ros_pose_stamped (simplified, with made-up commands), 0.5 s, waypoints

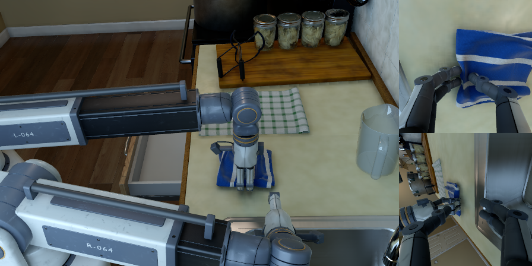R 465 -411 983, 60 60 -53, -37 -37 -85, 50, tips 0 -34 145, 12 33 147, -12 33 146. L 546 -259 931, 6 5 -100, 76 64 8, 11, tips 0 14 143, 12 -15 145, -12 -14 145. Camera -27 -782 1693, 50 61 -61, 73 -67 -7
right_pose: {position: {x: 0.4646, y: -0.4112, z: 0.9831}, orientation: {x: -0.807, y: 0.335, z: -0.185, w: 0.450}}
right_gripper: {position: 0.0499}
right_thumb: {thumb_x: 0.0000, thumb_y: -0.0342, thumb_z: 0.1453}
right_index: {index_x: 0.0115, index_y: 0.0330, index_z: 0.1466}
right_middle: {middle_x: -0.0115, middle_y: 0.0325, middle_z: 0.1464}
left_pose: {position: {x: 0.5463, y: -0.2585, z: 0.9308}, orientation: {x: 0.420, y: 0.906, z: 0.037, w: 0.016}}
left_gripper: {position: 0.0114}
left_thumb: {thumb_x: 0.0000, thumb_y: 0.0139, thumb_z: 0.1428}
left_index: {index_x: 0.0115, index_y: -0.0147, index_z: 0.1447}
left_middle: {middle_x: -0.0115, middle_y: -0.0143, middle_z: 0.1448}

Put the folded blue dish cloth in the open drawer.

right_pose: {position: {x: 0.4646, y: -0.4111, z: 0.9834}, orientation: {x: -0.807, y: 0.335, z: -0.185, w: 0.450}}
right_gripper: {position: 0.0497}
right_thumb: {thumb_x: 0.0000, thumb_y: -0.0340, thumb_z: 0.1453}
right_index: {index_x: 0.0115, index_y: 0.0326, index_z: 0.1466}
right_middle: {middle_x: -0.0115, middle_y: 0.0327, middle_z: 0.1464}
left_pose: {position: {x: 0.5484, y: -0.2560, z: 0.9299}, orientation: {x: 0.420, y: 0.906, z: 0.046, w: 0.019}}
left_gripper: {position: 0.0000}
left_thumb: {thumb_x: 0.0000, thumb_y: 0.0021, thumb_z: 0.1396}
left_index: {index_x: 0.0115, index_y: -0.0053, index_z: 0.1429}
left_middle: {middle_x: -0.0115, middle_y: -0.0036, middle_z: 0.1424}
